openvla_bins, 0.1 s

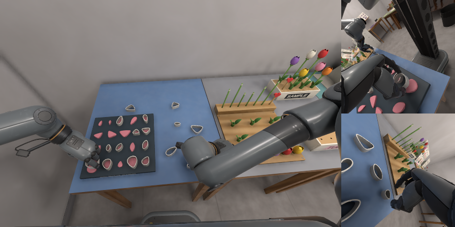R 194 176 578, 32 73 60, 70 -61 37, 20, tips 16 21 123, 26 71 125, 6 44 75, -13 40 66. L -291 177 560, 0 59 80, -94 -29 21, 24, tips 16 -18 123, 26 -73 124, 6 -44 66, -13 -41 59. Base. Head -2 52. Camera 618, 0 -61 -79

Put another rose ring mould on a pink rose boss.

128 128 128 128 128 128 53 128 128 128 128 128 128 128 128 128 128 128 128 125 131 128 128 129 130 23 128 128 128 128 128 128 128 128 128 128 128 128 128 128 128 128 128
